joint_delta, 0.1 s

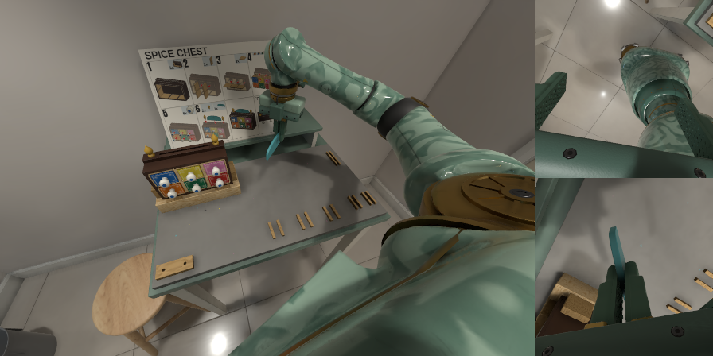R joints 77 58 -51 102 137 -142 -24, 493 -349 985, 1 2 -100, -89 -46 -1, 5. L joints 143 71 -101 139 164 -124 112, 307 274 1086, 0 0 -100, 0 -100 0, 110. Torso joints 272. Base. Head -37 49. Camera 156 -48 1304, 53 -40 -75, -61 -80 0

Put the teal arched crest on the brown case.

R623421400466537511688495 L500501500500500500499500 E501500
